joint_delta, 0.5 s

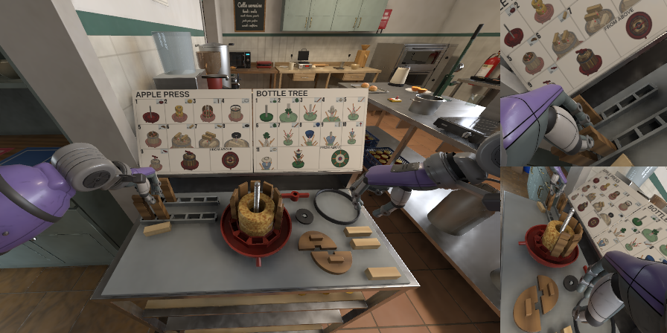R joints 91 109 -75 130 104 -50 -18, 325 -344 198, 0 0 -100, 82 58 0, 22, tips 15 28 124, 24 65 125, 6 65 125, -10 40 66. L joints 81 54 -66 107 52 -69 45, 536 197 131, -2 -1 -100, -99 14 1, 8, tips 15 -33 125, 24 -55 126, 6 -57 126, -10 -40 66. Torso joints 492. Base. Head -12 38. Camera 137 -18 517, 77 -16 -61, -21 -98 0

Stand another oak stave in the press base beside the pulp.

R500500500500500500500499t500500500i500500500m500499500r500500499 L523500514509524471493492t503477491i498507496m499509495r500500496 B500500500 E500500
